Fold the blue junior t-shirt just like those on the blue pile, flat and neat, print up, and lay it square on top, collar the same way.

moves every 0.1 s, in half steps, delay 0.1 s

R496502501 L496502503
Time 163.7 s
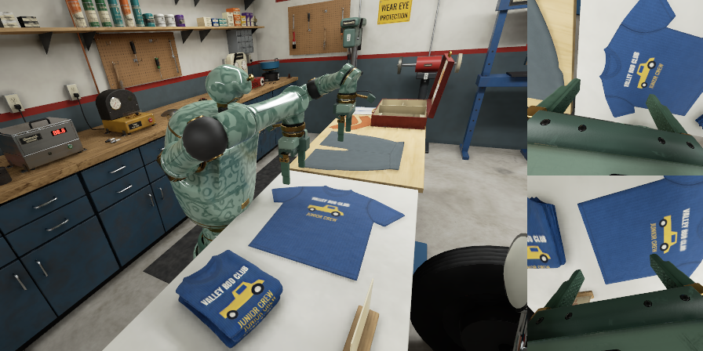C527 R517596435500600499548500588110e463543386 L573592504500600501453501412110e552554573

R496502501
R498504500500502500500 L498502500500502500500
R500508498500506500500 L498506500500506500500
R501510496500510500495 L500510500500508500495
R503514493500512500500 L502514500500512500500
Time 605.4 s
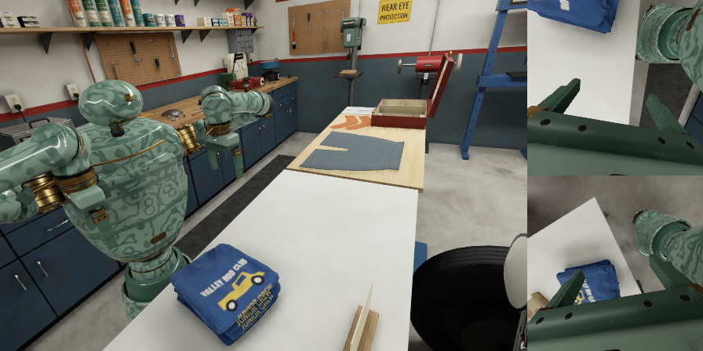C527 R402592371500600500425500566108e344556332 L464592441500600500425501566110e495555505

hold
hold
hold
hold
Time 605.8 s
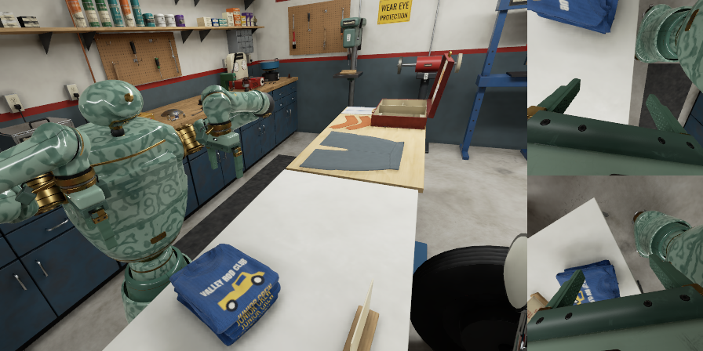C527 R401592371500600500425500566108e344556332 L464592441500600500425500566110e495554505

hold
hold
hold
hold
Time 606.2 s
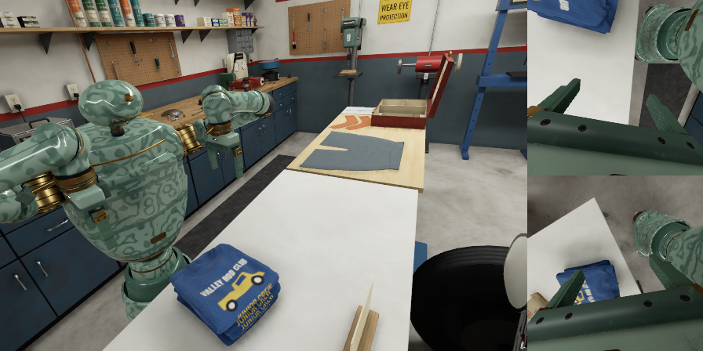C527 R401592371500600500425500566108e344556332 L464592441500600500425500566110e495554505

hold
hold
hold
hold
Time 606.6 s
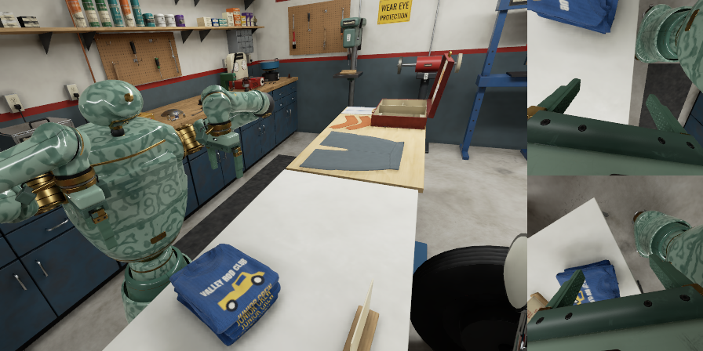C527 R401592371500600500425500566108e344556332 L464592441500600500425500566110e495554505

done
